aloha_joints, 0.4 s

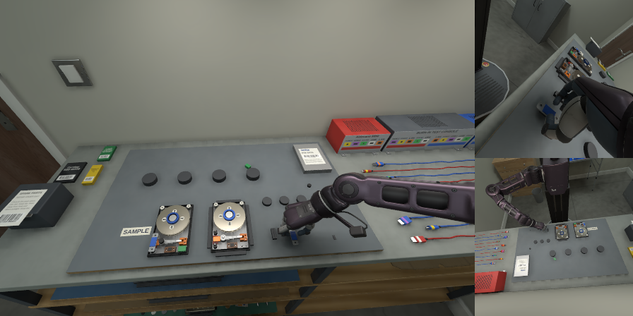R joints 96 66 -122 117 115 -40 -60, 370 -167 866, 0 0 -100, -2 100 0, 10, tips 15 23 90, 15 55 92, 6 37 62, -8 34 56, -18 33 50. Torso joints 645. Base. Camera 133 -7 1372, 73 -3 -68, -5 -100 0
[1.678, 1.149, -2.125, 2.048, 2.002, -0.707, -1.054, 0.13, 0.015, 0.023, 0.090, 0.015, 0.055, 0.092, 0.006, 0.037, 0.062, -0.008, 0.034, 0.056, -0.018, 0.033, 0.050, 0.645, 0.000, 0.000, 0.000]

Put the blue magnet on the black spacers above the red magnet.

[1.663, 1.145, -2.126, 2.042, 1.996, -0.695, -1.061, 0.13, 0.015, 0.023, 0.091, 0.015, 0.055, 0.092, 0.006, 0.037, 0.062, -0.008, 0.034, 0.056, -0.018, 0.033, 0.050, 0.645, 0.000, 0.000, 0.000]
